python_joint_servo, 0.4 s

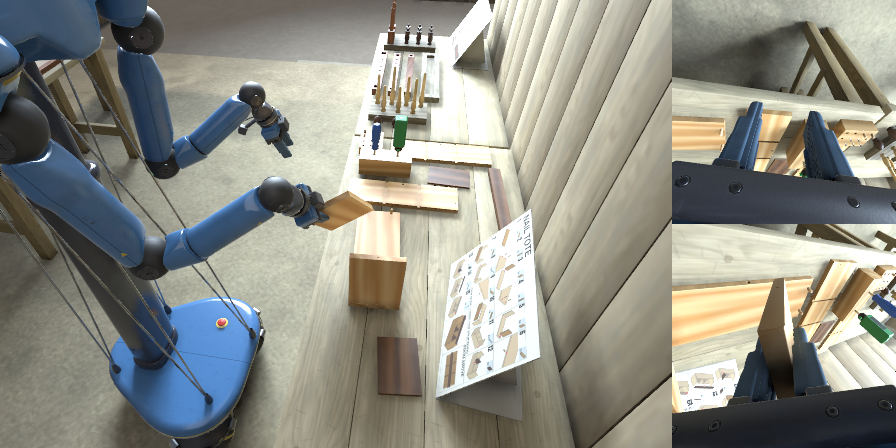R joints -22 13 107 26 -87 6, 522 71 236, 29 60 -75, -46 77 44, 20. L joints 35 -13 136 0 -100 -30, 346 401 197, 32 23 -92, -13 97 20, 41. Torso joints 717. Base. Camera 700 -733 993, -12 71 -69, 99 17 -1
right.servo_j([-0.390, 0.226, 1.863, 0.460, -1.513, 0.100])
right.gripper.move(0.020)
left.servo_j([0.606, -0.228, 2.371, -0.004, -1.741, -0.515])
left.gripper.move(0.041)
torso.move(0.717)
base.move(0.000, 0.000, 0.000)

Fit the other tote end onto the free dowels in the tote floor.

right.servo_j([-0.389, 0.223, 1.871, 0.461, -1.513, 0.100])
right.gripper.move(0.000)
left.servo_j([0.606, -0.229, 2.373, -0.004, -1.741, -0.515])
base.move(0.055, 0.044, 0.000)
